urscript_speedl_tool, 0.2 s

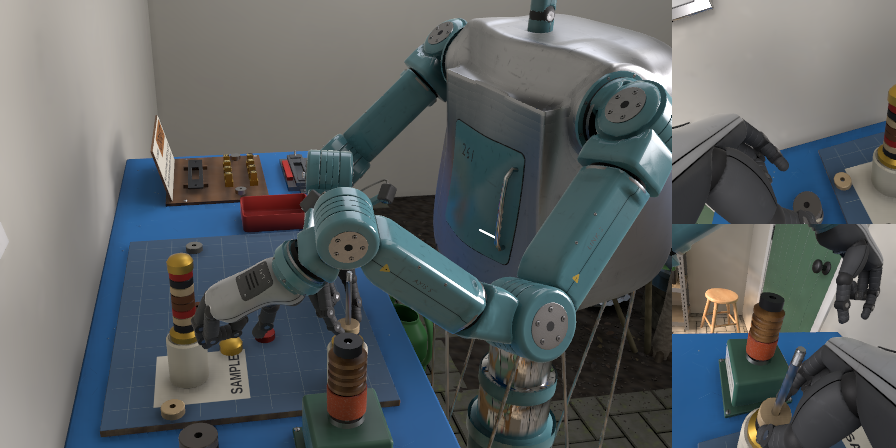R 23 569 888, 36 91 -22, -52 0 -85, 17, tips 16 24 124, 15 68 125, 7 45 63. L -118 509 762, -16 91 39, 92 0 38, 31, tips 15 -15 124, 16 -78 125, 6 -43 74. Base. Camera 696, 1 42 91, 100 -1 0

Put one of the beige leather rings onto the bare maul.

speedl(in_tool([-0.050, -0.019, -0.019, 0.00, 0.00, 0.00]), a=5) # right
rq_move(204) # right
set_thumb([-0.001, -0.011, 0.000]) # right
set_index([-0.002, 0.010, 0.000]) # right
set_middle([0.000, 0.000, 0.000]) # right
speedl(in_tool([0.034, 0.024, 0.037, 0.04, 0.00, -0.08]), a=5) # left
rq_move(172) # left
set_thumb([0.000, 0.000, 0.000]) # left
set_index([0.000, 0.000, 0.000]) # left
set_middle([0.000, 0.000, 0.000]) # left
set_base([0.000, 0.000, 0.00])
